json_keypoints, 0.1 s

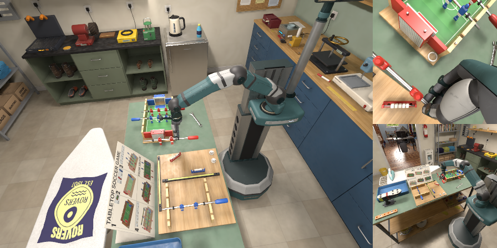R 190 -625 146, 60 0 -80, -80 1 -60, 4, tips 16 37 124, 22 54 125, 4 58 125. Base. Camera 916 -587 1053, -68 3 -74, 9 100 -4
{"arm": {"points": [117.4, -624.8, 242.0, 199.3, -625.3, 153.4, 179.9, -625.1, 138.8], "thumb": [15.6, 36.7, 123.9], "index": [22.0, 53.9, 125.3], "middle": [4.2, 58.1, 125.0]}, "base": [0.0, 0.0, 0.000]}

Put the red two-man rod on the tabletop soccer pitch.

{"arm": {"points": [64.7, -641.1, 248.3, 144.9, -642.2, 158.5, 128.9, -641.9, 146.5], "thumb": [17.4, 53.6, 117.2], "index": [20.4, 41.9, 120.3], "middle": [4.4, 52.2, 122.2]}}
